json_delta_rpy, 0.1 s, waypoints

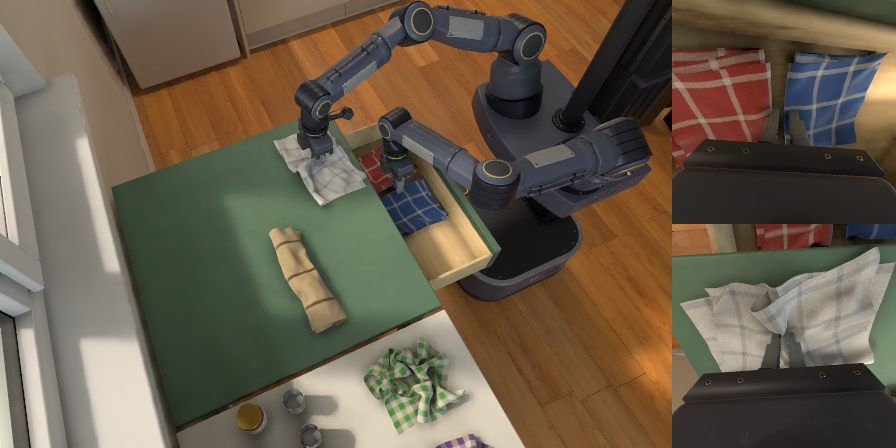R 681 -166 817, 4 0 -100, -4 100 0, 10. L 479 -60 697, 0 24 -97, 0 97 24, 15. Base. Camera 920 570 1867, -17 -45 -88, -91 41 -3

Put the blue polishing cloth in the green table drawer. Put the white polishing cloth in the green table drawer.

{"right": {"position": {"x": -0.9, "y": 0.9, "z": 0.5}, "rotation": {"roll": 0.1, "pitch": 0.2, "yaw": 0.3}, "grip": 0.05}, "left": {"position": {"x": 2.5, "y": -6.6, "z": 15.0}, "rotation": {"roll": -7.3, "pitch": 0.2, "yaw": 0.0}}, "base": {"forward": 0.2, "left": 0.0, "turn_left": 0.0}}
